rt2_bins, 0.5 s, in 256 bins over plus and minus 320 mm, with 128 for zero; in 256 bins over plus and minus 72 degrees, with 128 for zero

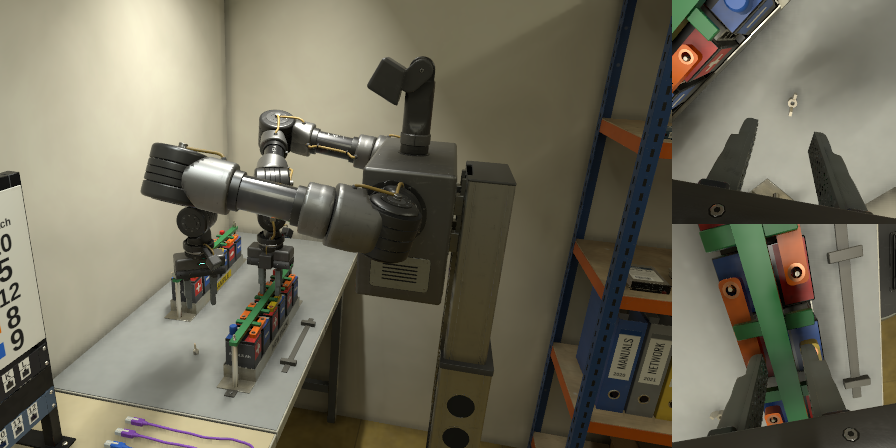R 387 -33 128, 0 1 -100, -100 -2 0, 30. L 508 115 152, 0 0 -100, 81 58 0, 44. Base. Camera -12 1121 749, 19 -92 -33, -98 -21 5

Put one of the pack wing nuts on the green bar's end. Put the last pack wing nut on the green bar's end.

0 135 113 139 128 128 125 154 132 128 110 128 128 128 153 128 128 128
